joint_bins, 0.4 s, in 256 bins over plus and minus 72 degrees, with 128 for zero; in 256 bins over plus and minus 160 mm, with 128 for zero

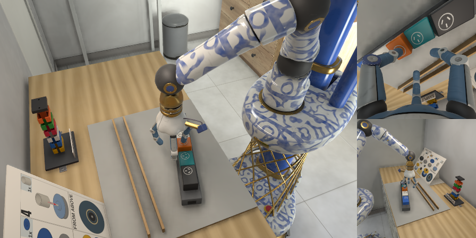R joints -21 37 -50 106 35 54 -35, 484 -129 100, -1 1 -100, 99 -17 -1, 65, tips 0 -41 146, 35 21 146, -35 20 146. Torso joints 507. Base. Camera 870 264 768, -51 -49 -71, -69 72 0

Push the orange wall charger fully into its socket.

130 130 130 129 130 125 126 119 128 128 128 129 128 129 128 128 128 128 128 128 128
